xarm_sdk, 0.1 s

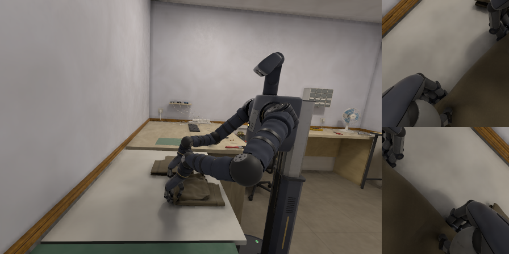R 510 7 20, -25 -2 -97, 90 35 -25, 4, tips 18 45 118, 21 64 124, 4 64 123, -13 66 122, -28 68 109. L 484 194 20, -25 -7 -97, -97 8 24, 6, tips 17 -44 118, 21 -65 124, 4 -66 123, -13 -68 122, -27 -69 110. Base. Camera 389 968 532, 6 -98 -20, -100 -8 6
right.set_servo_cartesian([509.5, 6.7, 20.0, -165.7, -3.9, 110.4])
right.set_gripper_position(37)
right.move_thumb(17.5, 45.2, 118.1)
right.move_index(20.5, 64.2, 123.9)
right.move_middle(3.8, 64.5, 123.1)
right.move_ring(-12.7, 66.4, 121.6)
right.move_little(-28.0, 67.9, 108.9)
left.set_servo_cartesian([483.6, 194.1, 19.8, 165.9, -5.0, -93.6])
left.set_gripper_position(52)
left.move_thumb(17.2, -44.5, 118.2)
left.move_index(20.9, -64.8, 123.9)
left.move_middle(4.0, -65.8, 123.4)
left.move_ring(-12.8, -67.7, 122.2)
left.move_little(-27.5, -68.8, 109.5)
base.move(0.0, 0.0, 0.0)

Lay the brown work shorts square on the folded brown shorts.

right.set_servo_cartesian([506.1, 4.5, 18.4, -163.1, -3.9, 110.2])
right.set_gripper_position(0)
right.move_thumb(18.5, 60.6, 111.6)
right.move_index(20.6, 47.7, 119.4)
right.move_middle(4.3, 57.1, 122.2)
right.move_ring(-12.7, 61.0, 121.6)
right.move_little(-28.0, 63.5, 108.9)
left.set_servo_cartesian([480.3, 194.9, 18.9, 163.2, -4.8, -93.4])
left.set_gripper_position(0)
left.move_thumb(18.2, -60.4, 111.7)
left.move_index(19.9, -48.3, 119.3)
left.move_middle(4.0, -57.8, 121.9)
left.move_ring(-12.8, -61.7, 121.2)
left.move_little(-27.5, -63.7, 109.5)
